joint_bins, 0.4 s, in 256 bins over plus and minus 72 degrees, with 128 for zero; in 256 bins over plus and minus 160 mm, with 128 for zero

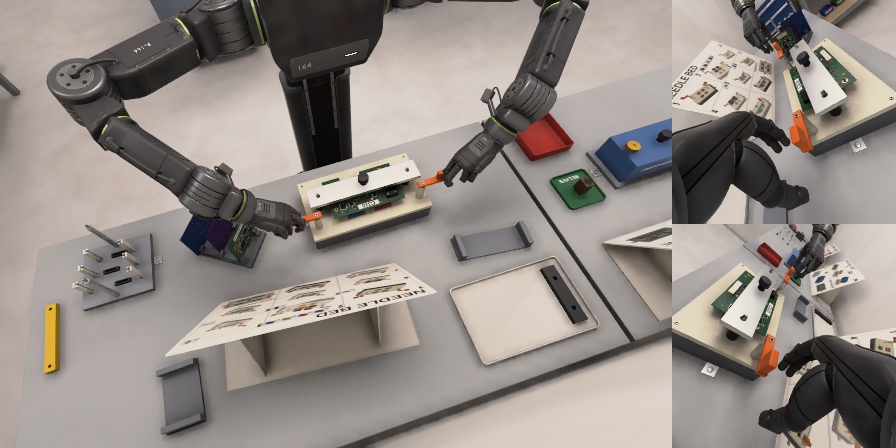R joints 105 66 -116 108 120 -48 -47, 470 -221 134, 0 0 -100, 27 96 0, 50, tips 13 8 105, 20 70 105, 6 71 105, -9 34 55, -18 33 50. L joints 105 62 -116 108 118 -46 -43, 472 194 134, 0 0 -100, -26 97 0, 50, tips 12 -8 105, 20 -71 105, 6 -71 105, -8 -34 55, -18 -33 50. Torso joints 738. Base. Camera 841 -171 794, -46 8 -89, 30 95 -7

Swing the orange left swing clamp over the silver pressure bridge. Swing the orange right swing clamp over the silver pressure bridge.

129 132 127 134 124 128 131 158 128 128 128 128 128 128 128 128 128 128 128 128 128 128 128 129 133 127 135 123 130 132 159 128 128 128 128 128 128 128 128 128 128 128 128 128 128 128 128 128 128 128
